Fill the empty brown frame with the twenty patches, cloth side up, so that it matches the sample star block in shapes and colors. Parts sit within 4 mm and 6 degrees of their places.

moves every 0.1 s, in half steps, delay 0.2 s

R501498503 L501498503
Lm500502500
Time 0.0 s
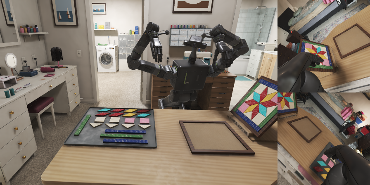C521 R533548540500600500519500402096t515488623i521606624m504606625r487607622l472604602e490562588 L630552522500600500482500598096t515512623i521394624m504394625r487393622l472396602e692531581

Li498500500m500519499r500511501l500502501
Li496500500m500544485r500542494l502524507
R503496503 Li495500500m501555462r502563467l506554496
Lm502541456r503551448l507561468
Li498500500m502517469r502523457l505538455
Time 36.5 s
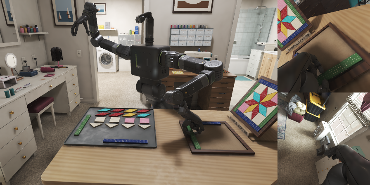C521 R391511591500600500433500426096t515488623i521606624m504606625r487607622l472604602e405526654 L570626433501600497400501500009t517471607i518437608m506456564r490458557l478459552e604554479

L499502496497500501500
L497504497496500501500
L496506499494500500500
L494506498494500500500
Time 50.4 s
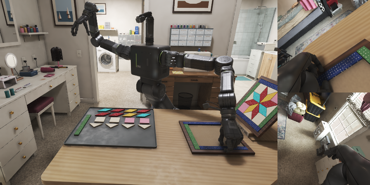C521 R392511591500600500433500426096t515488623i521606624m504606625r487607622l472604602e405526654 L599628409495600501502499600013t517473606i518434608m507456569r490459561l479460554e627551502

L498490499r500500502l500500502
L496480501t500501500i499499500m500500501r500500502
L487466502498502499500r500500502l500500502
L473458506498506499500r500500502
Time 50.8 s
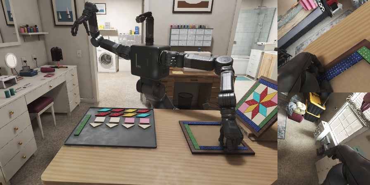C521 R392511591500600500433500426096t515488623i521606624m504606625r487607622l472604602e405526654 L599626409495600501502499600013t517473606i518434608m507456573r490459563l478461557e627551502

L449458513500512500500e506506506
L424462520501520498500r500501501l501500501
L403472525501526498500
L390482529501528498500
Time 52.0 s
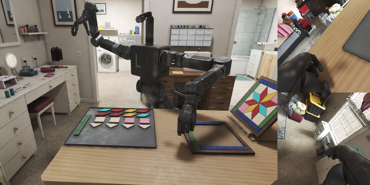C521 R391511591500600500433500426096t515488623i521606624m504606625r487607622l472604602e405526654 L543615423497600502550500587014t517474606i517433608m507456574r490460566l479461560e618551491

L385498530500530500500e443498450
L385496530500530500500e438496452
L388496529500530500500e431492452
L387500531500530500500
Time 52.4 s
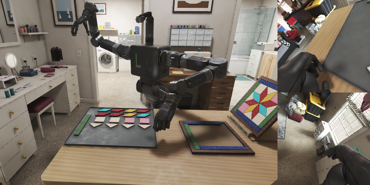C521 R391511591500600500433500426096t515488623i521606624m504606625r487607622l472604602e405526654 L523615429498600502565500576014t517474606i517433608m507456574r490460566l479461560e607550481

L387498531498530499500
L386498532498528499500
L387498531497528501500
L387498531499528502500
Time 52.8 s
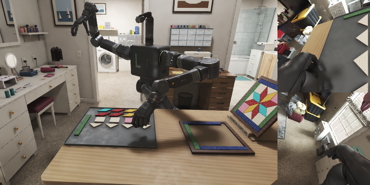C521 R391511591500600500433500426096t515488623i521606624m504606625r487607622l472604602e405526654 L499615435499600502580499561014t517474606i517433608m507456574r490460566l479461560e590550472

L387498531500530500500e407498476
L387496531500530500500e403496481
L387498531497530501500e399500488
L389498531497528501500
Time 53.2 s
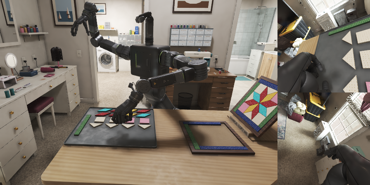C521 R391512591500600500433500426096t515488623i521606624m504606625r487607622l472604602e405526654 L473615442500600502591499540014t517474606i517433608m507456574r490460566l479461560e570550466

L391496530497528501500
L391500532500528500500
L387500531499530502500
L389506531499530502500
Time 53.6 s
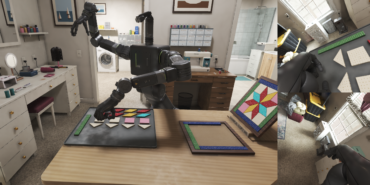C521 R391512591500600500433500426096t515488623i521606624m504606625r487607622l472604602e405526654 L453615448500600501597500523014t517474606i517433608m507456574r490460566l479461560e549552466

L401516527497526501500
L417524523497522501500e403526538
L442530517497516501500
L465530510497510501500
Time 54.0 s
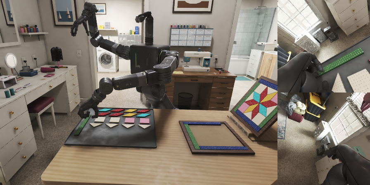C521 R390512591500600500433500426096t515488623i521606624m504606625r487607622l472604602e405526654 L430618454500600501600500503014t517474606i517433608m507456574r490460566l479461560e526559473

L488520505
hold
hold
hold
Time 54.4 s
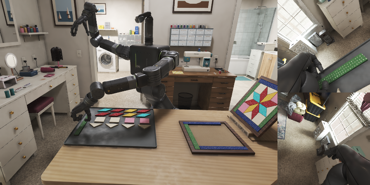C521 R391512591500600500433500426096t515488623i521606624m504606625r487607622l472604602e405526654 L423623456500600500600500497014t517474606i517433608m507456574r490460566l479461560e520562477

hold
hold
hold
L504496499
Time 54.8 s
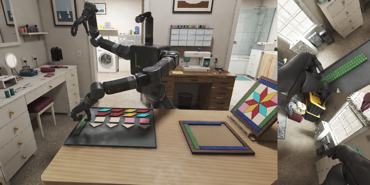C521 R391512591500600500433500425096t515488623i521606624m504606625r487607622l472604602e405526654 L423623456500600500600500497014t517474606i517433608m507456574r490460566l479461560e520562476

hold
L504496499
hold
hold
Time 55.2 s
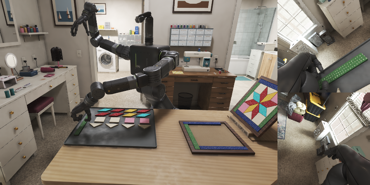C521 R391512591500600500433500426096t515488623i521606624m504606625r487607622l472604602e405526654 L424623456500600500600500497014t517474606i517433608m507456574r490460566l479461560e521562476

L505510510
L507520517500502500500
L508524515
L504518506
L504516501
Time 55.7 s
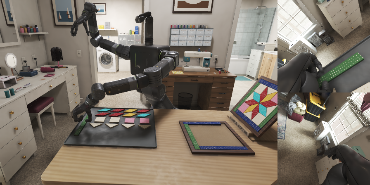C521 R391512591500600500433500426096t515488623i521606624m504606625r487607622l472604602e405526654 L424626458500600500600500496014t517474606i517433608m507456574r490460566l479461560e522563476

L502510501
hold
L502500501
Lt500497500i500503500
